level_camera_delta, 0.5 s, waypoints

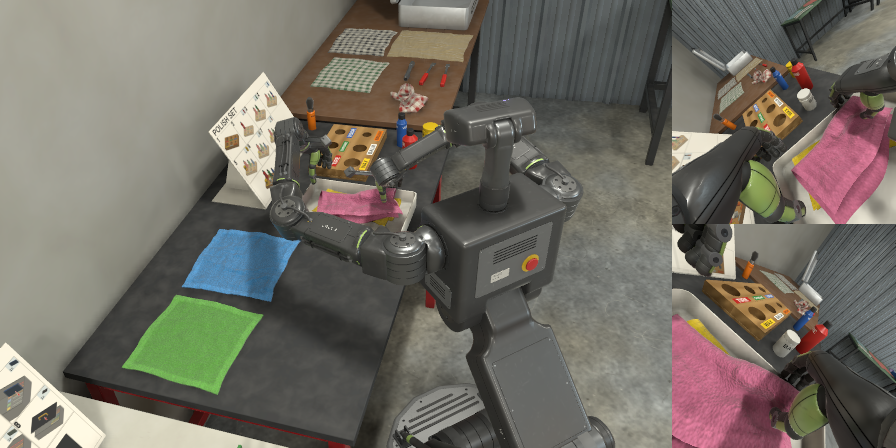R 80 1152 1619, 3 98 18, 16 -18 97, 47, tips 15 24 124, 21 87 125, 4 86 126, -13 80 122, -28 77 109. L -112 1066 1626, 4 100 -2, -45 0 -89, 72, tips 15 -3 125, 21 -90 125, 4 -90 126, -13 -91 122, -27 -91 108. Base. Camera 1206, -4 61 79, 100 6 0

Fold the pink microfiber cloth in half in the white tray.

R499511492496499500485t500500500i500489500m500493500r500500500l500500500 L499500500500500500499t500500500i500500500m500500500r500500500l500499500 B500500500
